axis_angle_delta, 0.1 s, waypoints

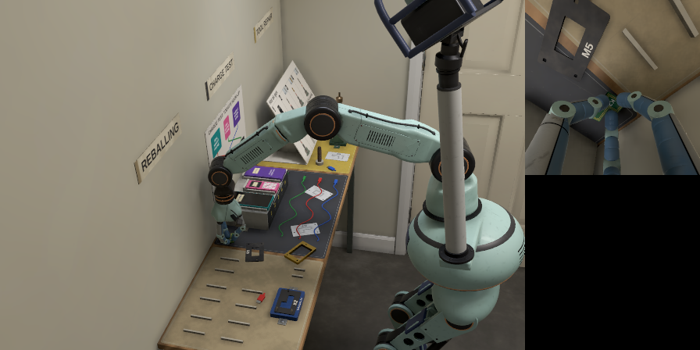R 586 231 813, 0 0 -100, 90 43 0, 14, tips 0 -13 146, 14 7 147, -15 7 147. Base. Camera -209 1445 1958, 40 -74 -54, -90 -44 -6

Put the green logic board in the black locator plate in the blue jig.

position: -4.6 1.7 2.7; rotation: 0.00 -0.19 -0.98 0.2; gripper: 0.0; thumb: 0.0 0.2 -0.1; index: -0.7 -0.3 -0.3; middle: 0.6 -0.2 -0.2
base: 0.0 0.0 0.0
